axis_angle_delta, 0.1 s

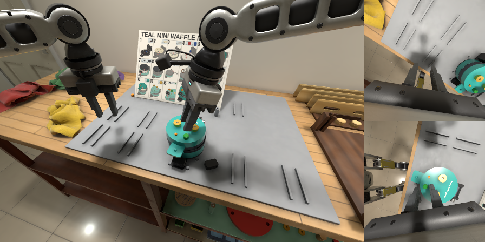R 398 -6 155, -5 26 -97, 98 22 0, 26. L 440 221 151, 0 0 -100, 14 -99 0, 32. Base. Head 1 42. Camera 124 2 405, 74 1 -67, 2 -100 0

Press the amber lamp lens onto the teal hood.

right position: 0.0 0.0 0.0; rotation: -0.95 -0.22 0.23 0.1
left position: 0.0 0.0 0.0
base: 0.0 0.0 0.0
